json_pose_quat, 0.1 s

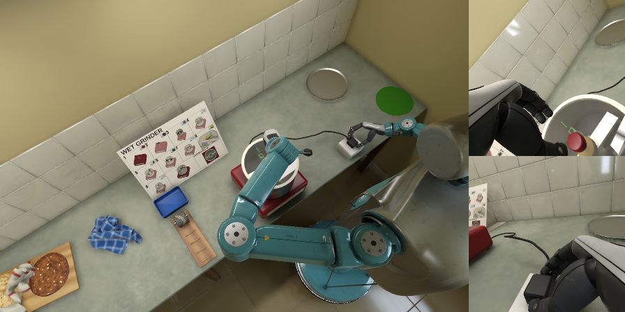R 362 -249 69, 4 78 -62, 100 -4 1, 38, tips 13 19 124, 19 72 126, 4 73 124. L 448 179 343, 2 1 -100, -94 35 -2, 44, tips 15 -17 124, 21 -76 125, 4 -76 125. Base. Camera 89 522 1289, 40 -21 -89, -57 -82 -7
{"right": {"position": [0.362, -0.249, 0.069], "rotation": [0.298, -0.648, -0.625, -0.317], "gripper": 0.038, "thumb": [0.013, 0.019, 0.124], "index": [0.019, 0.072, 0.126], "middle": [0.004, 0.073, 0.124]}, "left": {"position": [0.448, 0.179, 0.343], "rotation": [0.012, -0.572, 0.820, -0.001], "gripper": 0.044, "thumb": [0.015, -0.017, 0.124], "index": [0.021, -0.076, 0.125], "middle": [0.004, -0.076, 0.125]}, "base": [0.000, 0.000, 0.000]}

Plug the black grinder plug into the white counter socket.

{"right": {"position": [0.361, -0.250, 0.068], "rotation": [0.299, -0.648, -0.625, -0.316], "gripper": 0.043, "thumb": [0.013, 0.015, 0.124], "index": [0.019, 0.075, 0.126], "middle": [0.004, 0.077, 0.125]}, "left": {"position": [0.448, 0.179, 0.342]}}
